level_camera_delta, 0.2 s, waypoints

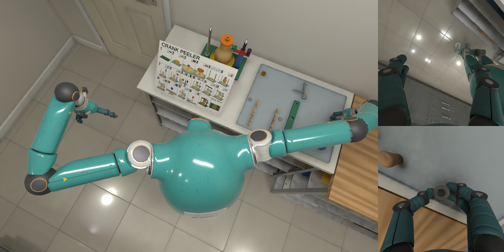R 817 1096 360, -1 100 1, -16 -1 99, 23, tips 0 -21 145, 12 19 147, -12 18 146. L -401 855 309, 0 100 0, 100 0 10, 126, tips 0 75 145, 12 -74 147, -12 -74 147. Base. Camera 1131, 0 95 30, 100 0 0

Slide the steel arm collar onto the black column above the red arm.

R457439531500475500486t500517494i500486496m500488496 L500499500501500500500 B500500500
